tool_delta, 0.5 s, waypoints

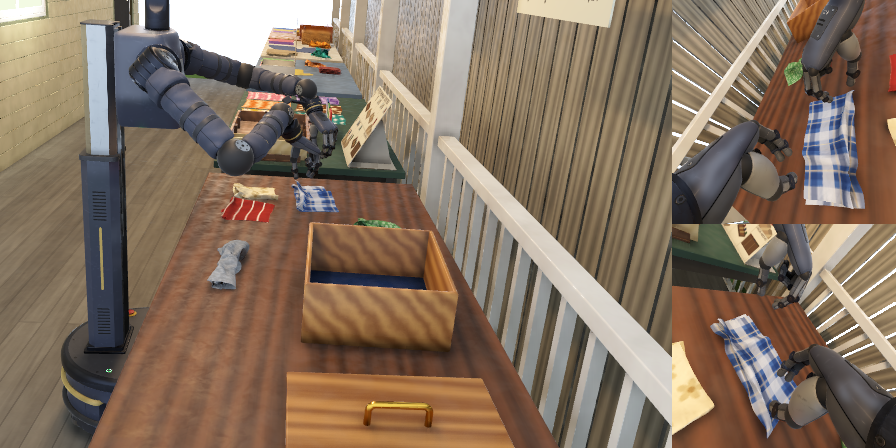R -58 583 2106, -1 100 0, 80 0 60, 36, tips 15 22 124, 24 72 125, 6 72 125, -10 40 66, -21 39 60. L -10 554 2276, 0 100 0, -70 0 72, 23, tips 15 -28 124, 24 -66 126, 7 -66 125, -10 -40 66, -21 -39 60. Base. Camera 686, 3 33 94, 100 -8 0

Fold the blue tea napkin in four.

R527532536500500539501t500499500i500500500m500500500r500500500l501500499 L500500500501500500500t500500500i500499500m500499500r500500500l500500499 B500500500
